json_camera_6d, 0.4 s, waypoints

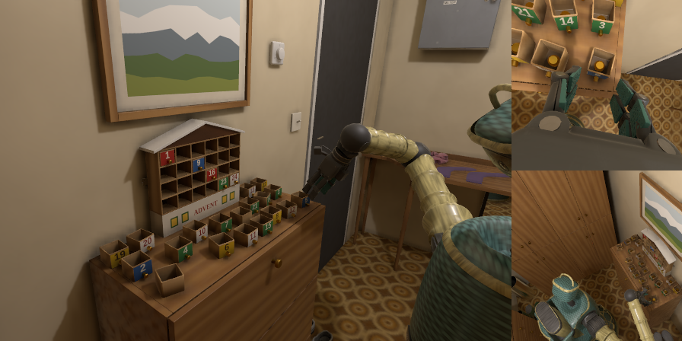R 207 64 1058, -38 70 61, 71 -20 67, 62. Camera 468, 3 -95 -32
{"arm": {"position": [0.207, 0.064, 1.058], "rotation": [-0.592, -0.690, 0.417, 0.710, -0.202, 0.674], "gripper": 0.062}}

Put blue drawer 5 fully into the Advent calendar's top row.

{"arm": {"position": [0.192, 0.100, 1.085], "rotation": [-0.601, -0.687, 0.409, 0.700, -0.206, 0.684], "gripper": 0.062}}
